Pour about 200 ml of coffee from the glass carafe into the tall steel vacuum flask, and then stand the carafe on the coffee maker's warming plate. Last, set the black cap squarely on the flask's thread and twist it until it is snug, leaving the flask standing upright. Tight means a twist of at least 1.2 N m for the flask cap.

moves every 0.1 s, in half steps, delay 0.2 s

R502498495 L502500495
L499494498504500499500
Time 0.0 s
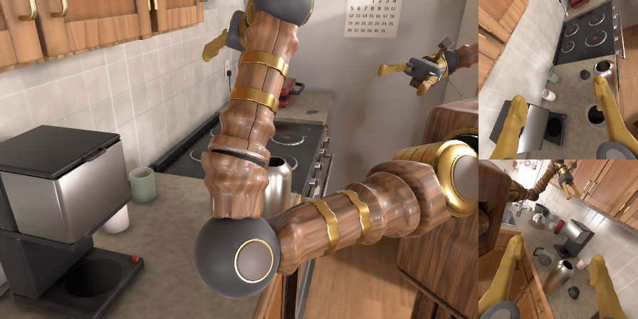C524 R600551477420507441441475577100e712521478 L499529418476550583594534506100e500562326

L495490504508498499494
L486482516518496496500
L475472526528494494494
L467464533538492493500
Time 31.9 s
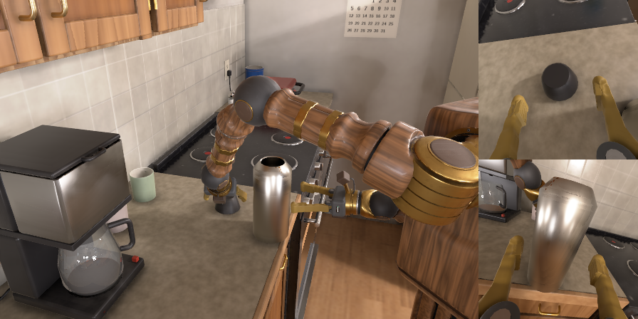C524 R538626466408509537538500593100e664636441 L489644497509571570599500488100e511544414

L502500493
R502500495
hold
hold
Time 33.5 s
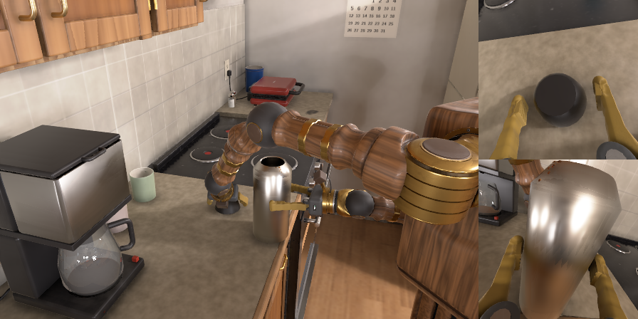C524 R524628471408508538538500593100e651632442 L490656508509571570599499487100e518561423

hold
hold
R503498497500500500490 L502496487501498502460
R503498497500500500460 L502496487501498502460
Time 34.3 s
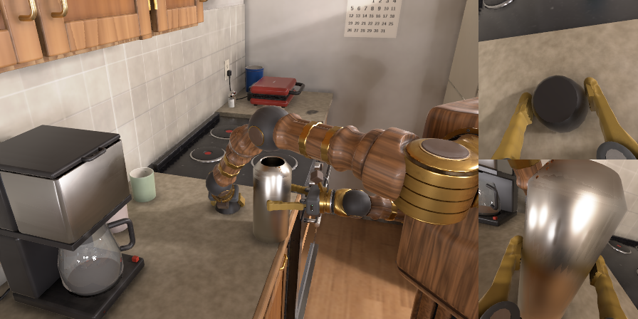C524 R523628472408508537538500593099e650631443 L491656509509571570599500488074e518561424

L503496486501500502490
hold
hold
hold
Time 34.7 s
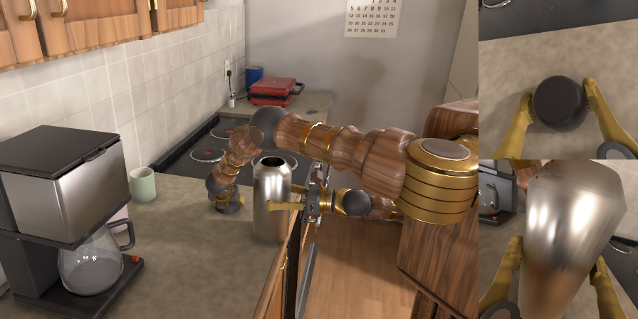C524 R523628472408508537538500593099e650631443 L491656509509571570599500487073e518561424

hold
hold
hold
hold
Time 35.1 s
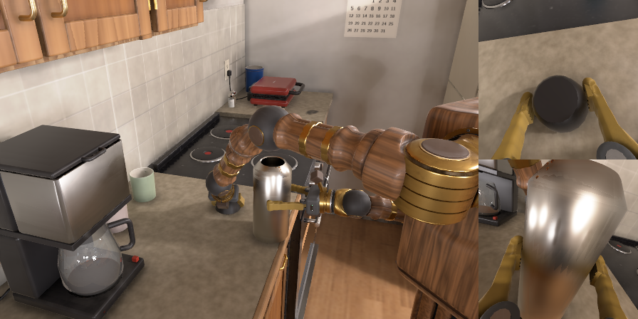C524 R523628472408508537538500593099e650631443 L491656509509571570599500487073e518561424

hold
hold
L500488487
L494478489502496499500
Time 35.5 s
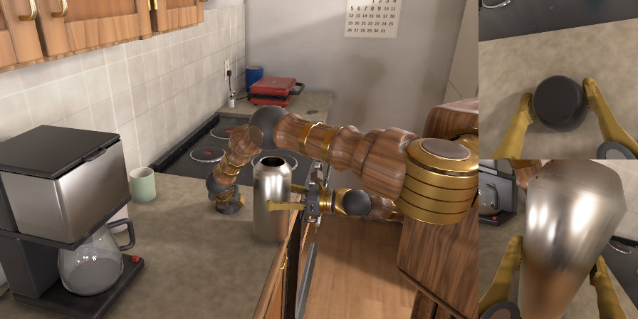C524 R523628472408508537538500593099e650631443 L491656509509571570599500487073e518561424

L478462493502490499500
L461450497500484500500
L439436503501476502500
L425426504501470502500
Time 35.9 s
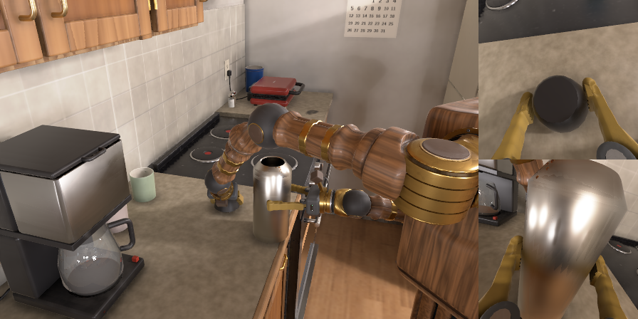C524 R523628472408508537538500593099e650631443 L488653510507571570599500490073e518558423

L420414497501462502500
L426404489501458502500
L443396478501454502500
L462390467500454500500
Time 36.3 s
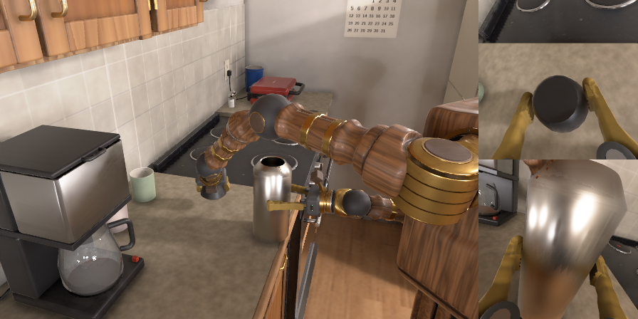C524 R523628472408508537538500593099e650631443 L475640512495571570600500508073e520551424

L483388453500454500500
L502392442498454501500
L524398430498454501500
L540408422496454501500
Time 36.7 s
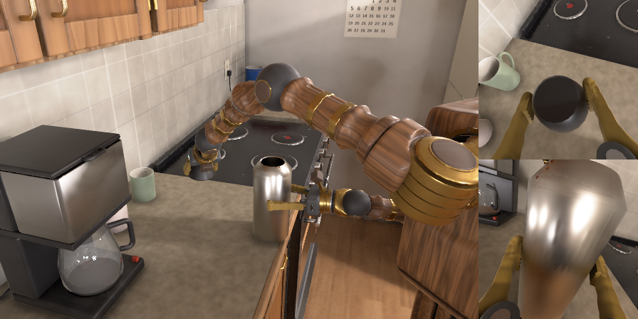C524 R523628472408508537538500593099e650631443 L469622509477571566594499534073e524532421

L558422413498456501500
L569428415499458503500e536430470
L581438418501458502500
L597454416499462503500
